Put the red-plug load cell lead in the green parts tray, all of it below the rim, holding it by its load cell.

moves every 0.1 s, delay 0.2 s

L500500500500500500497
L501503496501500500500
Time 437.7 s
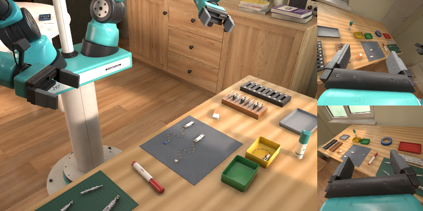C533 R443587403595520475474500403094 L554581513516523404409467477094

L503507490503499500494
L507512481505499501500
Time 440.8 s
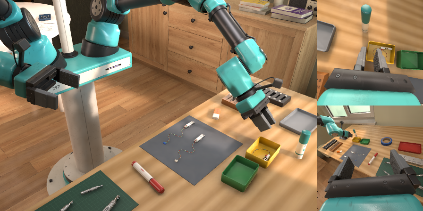C533 R443587403595520475474500403094 L583635429555568451434500425024

L507518495
L503517498
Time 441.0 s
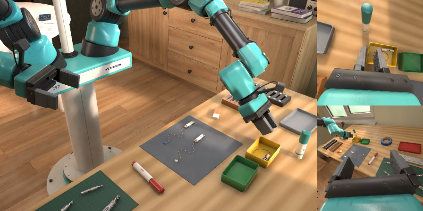C533 R443587403595520475474500403094 L585638428555568452434500425024

L501515500
L501511500
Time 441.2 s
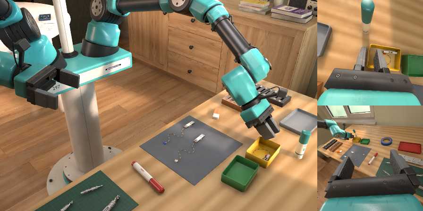C533 R443587403595520475474500403094 L587642426555568452434500425024

L500506500
L500502500
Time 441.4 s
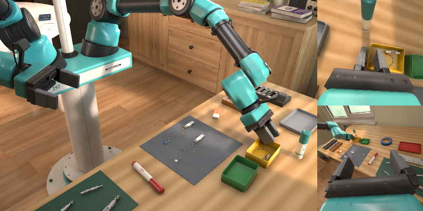C533 R443587403595520475474500403094 L587646426555568452434500425024

hold
L500500500500501500477
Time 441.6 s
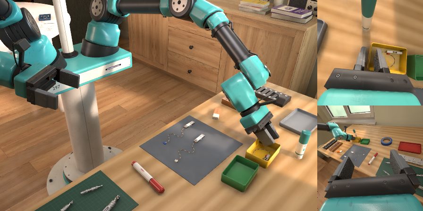C533 R443587403595520475474500403094 L587647426555568452434500425024

hold
hold
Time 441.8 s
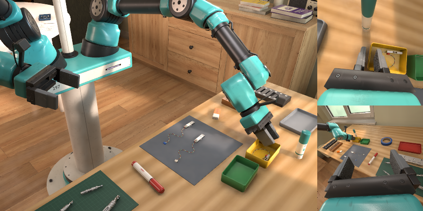C533 R443587403595520475474500403094 L587647426555568451434500425024

hold
hold
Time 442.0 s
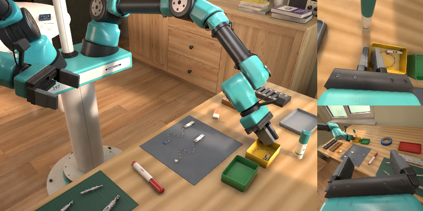C533 R443587403595520475474500403094 L587647426554568451433500426010

hold
hold
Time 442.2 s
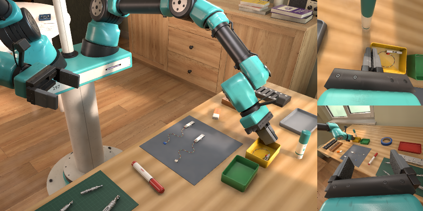C533 R443587403595520475474500403094 L587647426554568451433500426003

hold
L500498500499500500500
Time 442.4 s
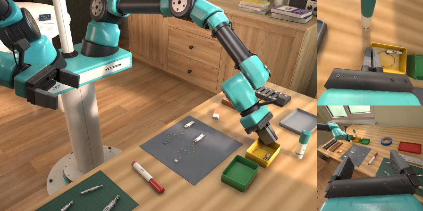C533 R443587403595520475474500403094 L587647426554568451433500426002

L500495500498501500500
L500493500498504499500
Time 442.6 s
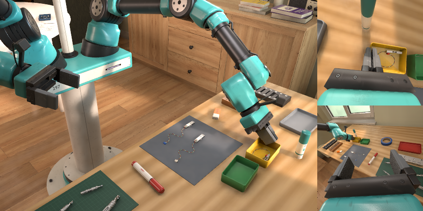C533 R443587403595520475474500403094 L587647426554568451433500426002

L499493501497506498500
L498495501496508497500
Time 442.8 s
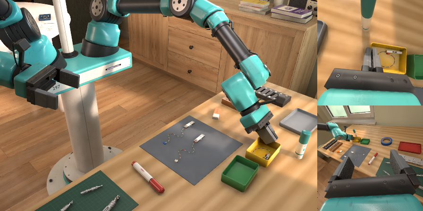C533 R443587403595520475474500403094 L587646426554567450433499426002

R501500500 L497497501495510497500
R507503502501498501500 L497498503494511497500
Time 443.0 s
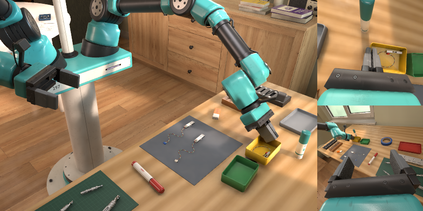C533 R443587403595520475474500403094 L587645426553566446429499429002

R515506504502495502493 L497498503493512497500
R525509506504491503500 L497498503493512497500
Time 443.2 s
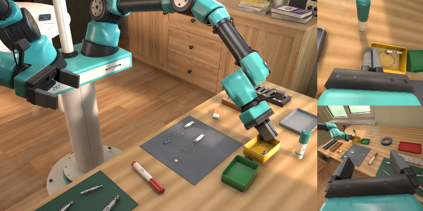C533 R443587403595520475474500403094 L587644427550562440424498435002

R535513508505488505491 L497497503492513496500
R542517509505487507500 L496497503491513496500
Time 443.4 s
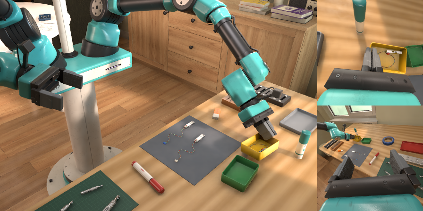C533 R446588404595522478478501403090 L586644427546558432419497442002

R547518511505487509493 L496498503491513496500
R548519511504488510500 L495498502491513496500
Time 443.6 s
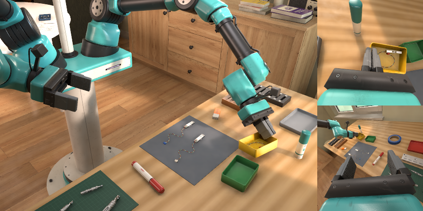C533 R453591406596526488486504401081 L585643428541552425413496450002

R548519510503489510494 L496498502491512496500
R548519510501490511500 L498498501492510496500
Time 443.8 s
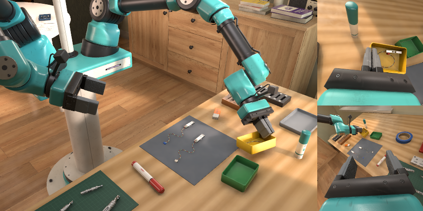C533 R464595408595533499496508400074 L584642428535546418409496459002

R548518510500492511493 L499498500492509496500
R548519509500494511500 L499498500493508496500
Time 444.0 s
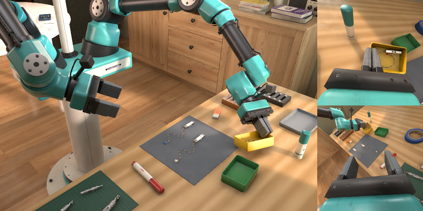C533 R474600410591540508505510401068 L583642429528539412405496468002

R548519509499495511494 L499499500495506497500
R547519509497496510500 L499499499496504498500
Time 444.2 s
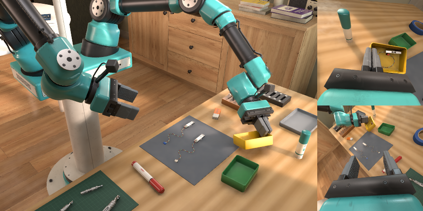C533 R485604412587547514510511401061 L583641429523533408403497475002

R547519508496498509494 L500499499498503499500
R547519508496499508500 L501500499500502500500
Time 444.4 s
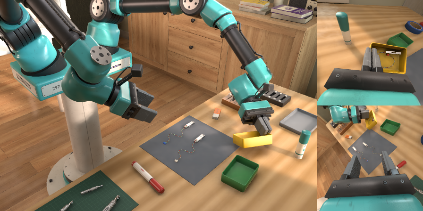C533 R496608414582554518514512402055 L583641429519528406402499480002

R547518508495500508493 L500500498502503501500
R548518507495501507500 L500501497505505501500
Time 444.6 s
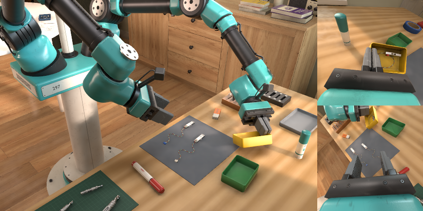C533 R506612415578560518515510402049 L583641429517527405402500482002

R549518507494502505494 L501502496509506502500
R548519507494503504500 L501503495512505503500
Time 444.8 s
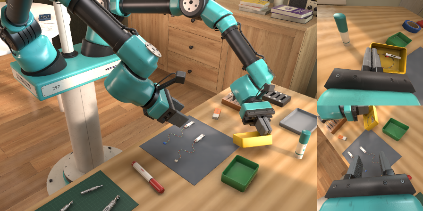C533 R517616417573566517515508401042 L583641428515528405401499484002

R547518507494504503493 L501504495515504503500
R548518507493504501500 L500505495517502502500
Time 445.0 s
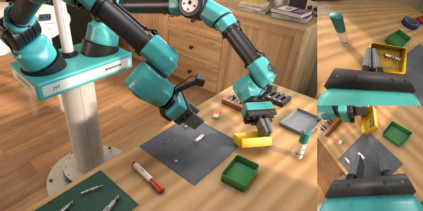C533 R528620418571569513514504401036 L583642427510534406401499489002

R548518506493504500495 L500505496518500501500
R543516506494504499500 L500504497516498500500
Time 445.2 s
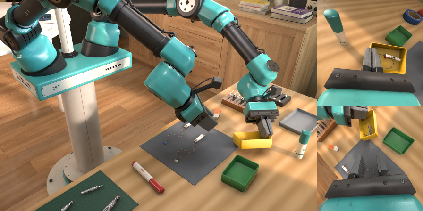C533 R538624420569572508511501401029 L583642426505544410400497493002

R538514505495504498500 L500504498514497499500
R528510503497504498500 L500503499510497499500
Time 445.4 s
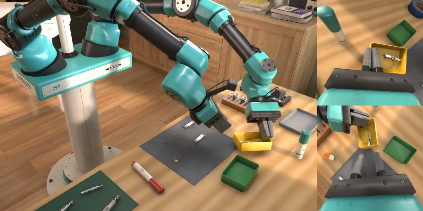C533 R549628421569572503509496400024 L583644426504555417400497493002

R518507502498503498500 L499502499506498500500
R508503500
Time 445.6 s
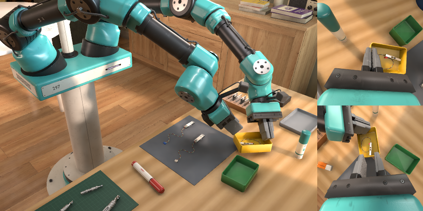C533 R558631423570572498506492401024 L584644425506564423400499491002

hold
hold
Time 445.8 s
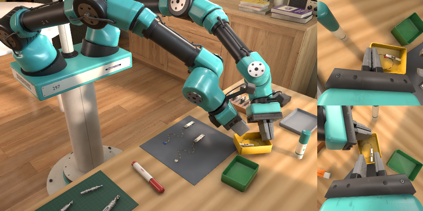C533 R562633423571571496504490401024 L584645425507568427401499489002

hold
R504507498500501500495
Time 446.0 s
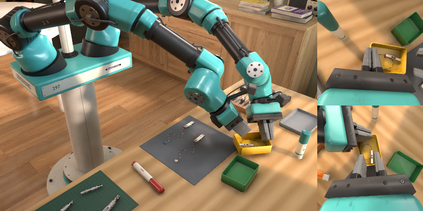C533 R563633423571570495503490401024 L583645425507568427401499489002

R509513497500502500500
R512517497500503500500
